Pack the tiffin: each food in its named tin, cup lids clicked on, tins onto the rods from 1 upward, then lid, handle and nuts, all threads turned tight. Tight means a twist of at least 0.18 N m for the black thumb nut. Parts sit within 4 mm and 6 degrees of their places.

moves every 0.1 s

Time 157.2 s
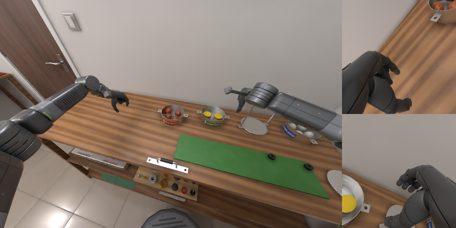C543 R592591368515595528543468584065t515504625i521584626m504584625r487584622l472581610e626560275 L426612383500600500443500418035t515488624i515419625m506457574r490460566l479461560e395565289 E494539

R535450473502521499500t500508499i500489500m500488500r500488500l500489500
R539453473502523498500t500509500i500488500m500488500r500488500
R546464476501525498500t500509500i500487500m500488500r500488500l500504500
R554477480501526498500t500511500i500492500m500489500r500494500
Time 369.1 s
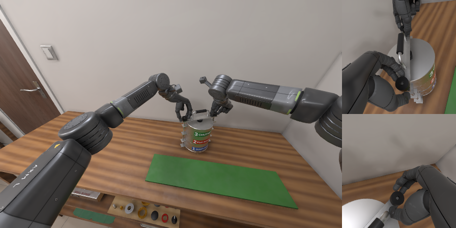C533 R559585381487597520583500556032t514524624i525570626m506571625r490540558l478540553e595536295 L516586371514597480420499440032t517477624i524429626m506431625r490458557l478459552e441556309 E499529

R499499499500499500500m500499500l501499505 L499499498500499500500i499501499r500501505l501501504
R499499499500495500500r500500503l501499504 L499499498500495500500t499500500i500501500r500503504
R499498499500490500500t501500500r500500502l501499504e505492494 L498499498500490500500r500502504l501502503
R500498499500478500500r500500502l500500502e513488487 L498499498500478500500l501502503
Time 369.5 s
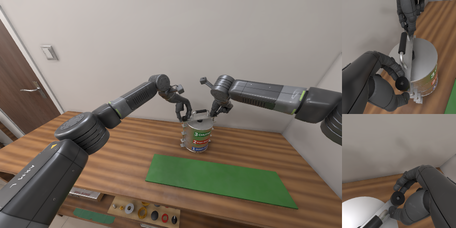C533 R559586381484597518576500565032t515524624i524570625m506570625r490540563l479539558e597535294 L516586371516597481428498431032t515477624i524430626m506430625r490461564l479461557e439557309 E499529

R501498499500466500500r500500502e520488481 L498499497500465500500
R501499499500460500500r500500502l500500501e522495481 L498499497500459500500m500500501r500499501l500500501
R501498500501459500500r500500502e516497485 L499498497500459500500r500499501l500499501e496490498
R501498501501461501500e512502491 L499498497500460500500
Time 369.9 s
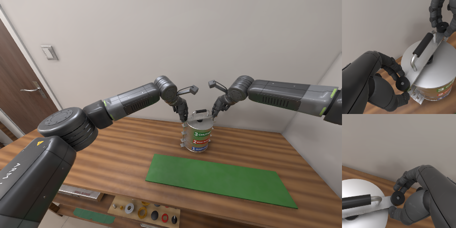C533 R559585381477597507527500596032t515524624i524570625m506570625r490540565l478539560e605531287 L516586371523597493478498402032t515477624i524430626m507430626r490460565l479461558e432552308 E499529

R500498502500462501500 L499500497500460500500r500500501l500499501
R499498502500463500500 L499498498501462500500
R499500501500463500500 L499499498500463500500l500500501
R499500500500464500500e490511512 L500499497500463499500
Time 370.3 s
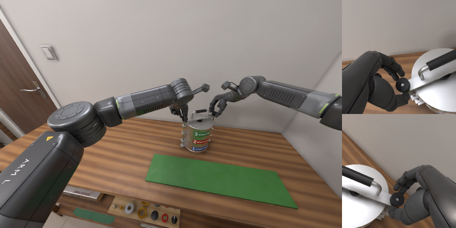C533 R559586381476597493474501596032t515524624i524570625m506570625r490540566l478539560e607538288 L516586370523597507533499406032t515477624i524430626m507430626r490460566l479461559e440548308 E499529

R499499500500463500500e479501516 L500499497500463500500
R498497500501463500500e468494521 L500498497500463500500
R497498498502472501500e473496518 L499499498500472500500
R497495499502486501500 L499499498500486500500
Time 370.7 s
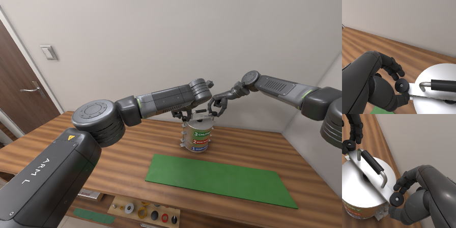C533 R559585381481597484434499575032t515524624i524570625m506570625r490540566l478539560e596537295 L516586370518597517572499430032t515477624i524430626m507430626r490460566l479461560e454546307 E499529

R498498498 L498499498500496500500
hold
hold
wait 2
L500499499
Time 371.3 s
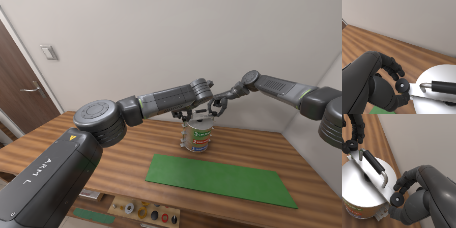C533 R559585381481597484434499575032t515524624i524570625m506570625r490540566l478539560e596537295 L516585370518597517573499431032t515477624i524430626m507430626r490460566l479461560e455546307 E499529

hold
L499499499
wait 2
R500498499500504500500t500505500i500495500m500495500 L500499499500505500500t500495500i500506500m500506500
R501498500500509500500 L500498498500510500500
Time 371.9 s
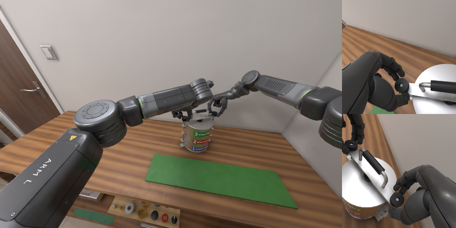C533 R559585381481597485436499576030t515524624i524569626m506569626r490540566l478539560e596537295 L516586370518597516571499429030t515476624i524431626m507431626r490460566l479461560e455546307 E499529

R500498499500514500500t500502500i500494500m500494500 L499498498500514500500t500499500i500503500m500503500
R499498498500517500500t500503499i500499499m500499499 L499498499500517500500t500495499i499501499m500501499r500499499l500500499
R499498498500517500500t500510497i499497498m500497498r500501498l501500498 L499499500500518500500t501487497i499505498m499505497r500500497l500500498e482500501
R500498498500517500500t502516495i499495498m500495497r500500497 L498499500500517499500t501482495i499508497m499508496l501500497
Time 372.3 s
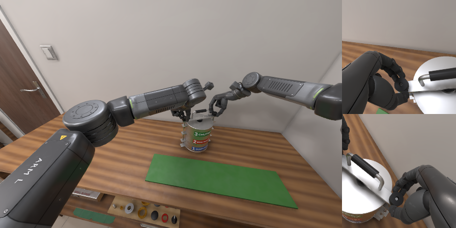C533 R559585381478597489454500589023t514527624i524565625m506565625r490540565l478539559e600532290 L516586370521597512552499415023t516473624i523435625m506435625r490460565l479461559e448547308 E499529

R499498498500518500500t503516496i499494499m500494498r500500497l501500497e505488490 L498498500500517499500r500500497
R499498499500518499500t504516496i499493499m499493498r500500497 L499498500500518500500t500482494i499508497r500500497l501499497
R499498499500518499500t505517495i499492498m499491497r500500497l501500498 L499498500500518500500t498481494i499509498r500500497
R499498499500517500500t507520494i499491497m499490496r500500497l501501498e495484494 L499498500500517499500r500500497l500500498
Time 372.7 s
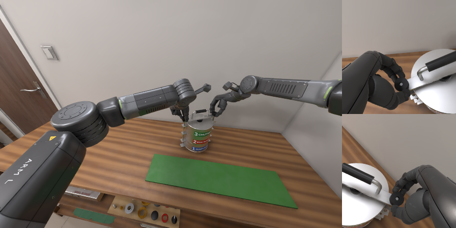C533 R559585381476597495479500598021t511528623i524564625m506565625r490540561l479539556e601525287 L516586370523597506528499404021t520472624i523435625m505437624r491460561l479460555e441548309 E499529

R500498499500513500500t508521494r500500497l500500498 L499498500500513499500t495481494r499500497l500500498
R500498499500509500500t510521494i498492497l500500498e497494499 L499498500500509500500
R500498499500507500500t511521494r500501497l500500498 L499498499500506500500t493481493r500499498l500499498
R500498499500507500500 L499498499501506500500
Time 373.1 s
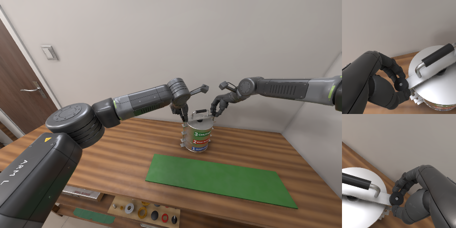C533 R560585381475597499494500600020t510529623i524564625m506564625r490540558l479540553e600521285 L517586370524597502514499401020t520472624i524436625m505437624r490460558l479460553e438549309 E499529

R498498499500507499500e496495499 L498498499501507500500
R498498499500506499500t512520494i498490497r499501499l500501499 L498498500500507499500t492482493r499499499l500499499
R498498499500506500500 L499498500500506499500
R498498499500507500500 L499498499500506500500
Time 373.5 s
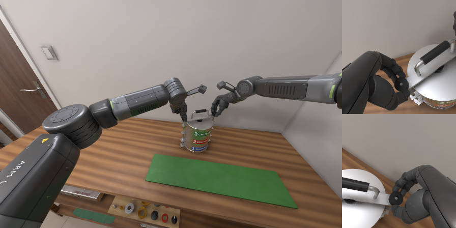C533 R560585381476597501503500600020t510529623i525564625m506564624r490541557l478541552e598519285 L516586371524597501505499400020t518471623i524436625m505437624r490459557l478459551e436550309 E499529

R498498499501507500500t513521494i497490497r500502499l500501499e496496501 L500498499500507500500t493482494m501505499r500498499
R498498499501506500500 L499498499500507499500
R498498499500506500500t514521493m500492497e498499501 L500498499500506499500
R498498499500506500500 L500498499500506500500
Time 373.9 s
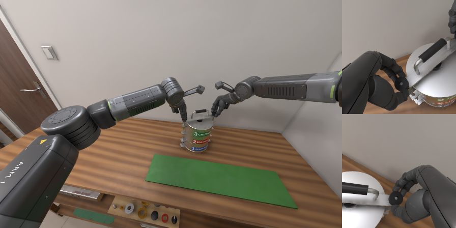C533 R560585381476597503511500599020t511529624i524564625m506564624r490543556l478542551e597517284 L516586371524597499497499400020t516471623i524435625m505437624r490457556l478459551e434551308 E499529

R498499499500507500500e498500501 L500498498500507500500
R497498499500507500500t513520493m500493497 L500499498500507500500
R499498499500498500500e500501501 L499499499500498500500t494483494i498511496m501505498
Re501501500
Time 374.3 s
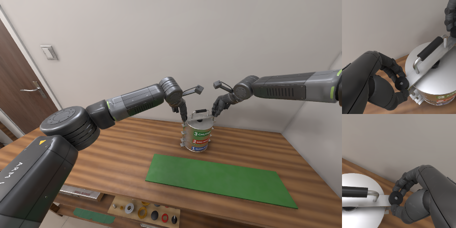C533 R560585381476597504516500599020t513529624i524565625m506564624r490543556l478542551e597517284 L516586371524597497493499400020t516471623i524434625m505437624r490457556l478459551e434551308 E499529

hold
Rt512519493
hold
R498498499t507511497i499494498m500496499 Lt496491497i499506498m501503499
R498498499500500500500t500501500i500499500m500499500 Lt500499500i500501500m500501500
Rt500499500i500501500m500501500 Lt500501500i500499500m500499500
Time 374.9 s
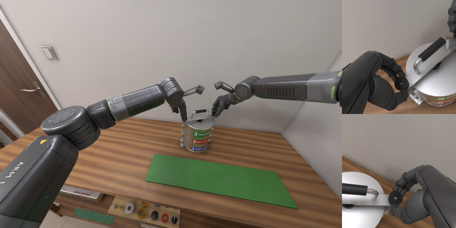C533 R560586381476597504514499599022t513528624i524565625m506564625r490543556l478542551e597517284 L516586371524597498495499400022t516471623i524433625m506436624r490457556l478459551e434551308 E499529

Rt501499500i500502500m500502500 Lt500501500i500499500m500498500
Rt501499500i500502500m500502500 Lt499502500i500498500m500498500
Rt501498500i500503500m500503500 Lt499502500i500498500m500498500
Rt501497500i500503500m500504500 Lm500498500
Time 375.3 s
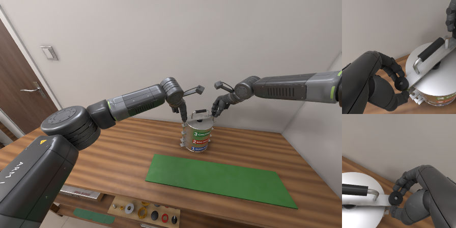C533 R560585381476597504514500599027t513525624i524569625m506567625r490543556l478542551e597517284 L516586371524597498494499400027t516474624i524431625m505433624r490457556l478459551e434551308 E499529

Rm500503500
Rr500498504l500499503
Rt501499500r500499503 Lt500501500m500499500r500501502l500501503
R499499499500498500500m500501500r500498507l501498506 L499498499500499500500t500502501m501498501r500502506
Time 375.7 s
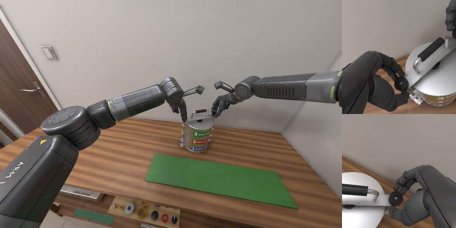C533 R560586381476597504513500599031t514523624i524570625m506569625r490542559l478541554e597517284 L516586371524597498494499400029t516475624i524430625m505431624r490458557l478459553e434551308 E499529

R499499499500493500500m500501501r500500504l501500503 L499498499500497500500r500501504l501503504
R499499499500485500500r500500504l500500503 L499499499500493500500t499501500i500499500l501501504
R499499500500474500500r500500502l500500502 L499499498501489500500r500502504l501501504
R500499501500466500500r500500502 L499499498501485500500l500499503
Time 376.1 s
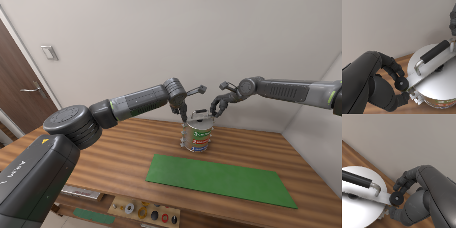C533 R560586381476597496485500599032t515523624i524570625m506570626r490541564l478540558e603526286 L516586371524597501507500400031t515476624i524429625m506430625r490460563l479461558e436550309 E499529

R500499501500463500500 L499499498500484500500l500500502
R499499500500461500500r500499501l501500501e488531521 L499499498500483500500r500500502
R497499499501463500500r500499501e473513525 L498498498500484500500
R497498499501475500500r500499501 L498498498500490500500r500499501
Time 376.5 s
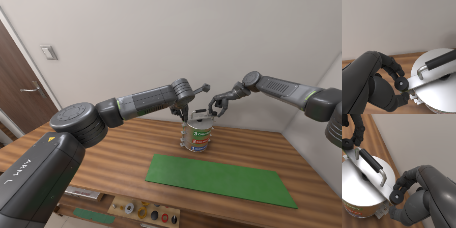C533 R560586381481597484437500577032t515523624i524570625m506570626r490540565l479540559e598537293 L516585370523597507530499405031t515476624i524429625m506430625r490461565l479461559e440549308 E499529

Rl500499501
hold
hold
hold
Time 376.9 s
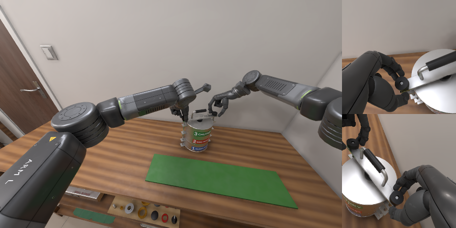C533 R560585381481597484434500575032t515523624i524570625m506570626r490540566l478539560e596538295 L516585370523597507531499405031t515476624i524429625m506430625r490460566l479461559e441548309 E499529

hold
hold
R499499499
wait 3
R498498499501505500500t500503501i499495500m500494500 L500498500t500496501i500505500m500505500
